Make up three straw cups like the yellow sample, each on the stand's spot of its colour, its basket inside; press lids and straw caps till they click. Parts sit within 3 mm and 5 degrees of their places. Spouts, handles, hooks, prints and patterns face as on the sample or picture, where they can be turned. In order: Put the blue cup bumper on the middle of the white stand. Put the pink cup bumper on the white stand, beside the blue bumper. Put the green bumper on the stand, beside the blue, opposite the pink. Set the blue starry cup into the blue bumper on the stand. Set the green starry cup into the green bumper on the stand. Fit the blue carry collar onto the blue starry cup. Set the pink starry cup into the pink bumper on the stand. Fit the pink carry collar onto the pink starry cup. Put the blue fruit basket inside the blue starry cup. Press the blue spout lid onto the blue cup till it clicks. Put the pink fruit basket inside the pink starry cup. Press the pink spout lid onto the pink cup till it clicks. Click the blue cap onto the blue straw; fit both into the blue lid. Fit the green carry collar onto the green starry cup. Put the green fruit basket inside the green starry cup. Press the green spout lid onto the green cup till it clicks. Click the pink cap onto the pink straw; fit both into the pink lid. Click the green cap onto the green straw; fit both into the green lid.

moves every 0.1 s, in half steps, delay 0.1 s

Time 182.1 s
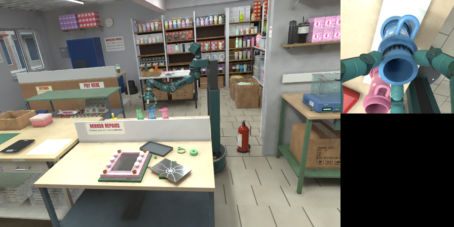C520 R436667761504600504533495594045t500471652i527516652m473516652e490635808

R500520500i483495495m516495495
Ri483495494m516495494
Ri483495494m516495495
Ri483495494m516495495
R500502500t500510496i485495495m515495495
Rt500505498i492498498m507498498
R500500500t500499500i500500501m500500501
Ri501500500m499500500
Rt500499500i501501500m499501500
Rt500498500i502501499m498501499
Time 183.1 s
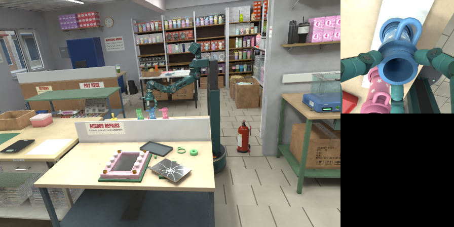C520 R436670761504600504533495594048t500469653i529517653m471516652e490638808

R500500500t500497500i503502500m497502500
Rt500492500i506503500m494503500
Ri504502500m496502500
Rt500496500
Rt500499500
R502488499
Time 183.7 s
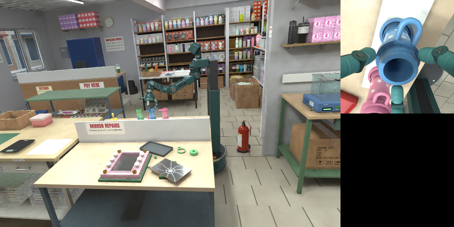C520 R436670761504600504533495594061t500461653i534520653m467519652e490638808

R504470499500498500500m499501500
R518454491t500495500i504502500m495503500
R538450481500494500500
R564460467500490500500
R590474455500486500500t500499500i502501500
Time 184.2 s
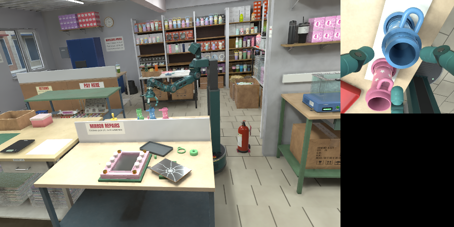C520 R439662759503600503531496595068t500457653i536521652m463521652e491635806

R607490448500484500500
R614500450500484500500
R615506454500484500500
R616508457498482501500
R615512460498482501500
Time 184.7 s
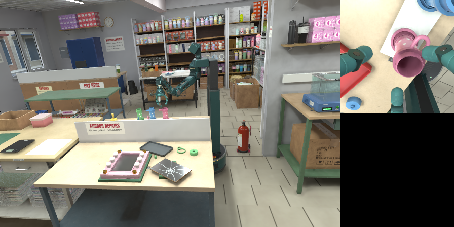C520 R466659746502600503518496598071t500456653i538522652m462522652e503645796

R615516465499480498500
R616526466499480498500
R613536472500480500500
R615544475500482500500
R614546478499482498500
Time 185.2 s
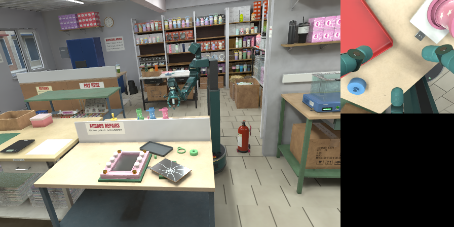C520 R497665737500600502500498600071t500456653i538522652m462522652e520657790

R612548479497480499500
R611546483498478501500
R615546486498478501500
R615546488499480498500
R610548492499480498500
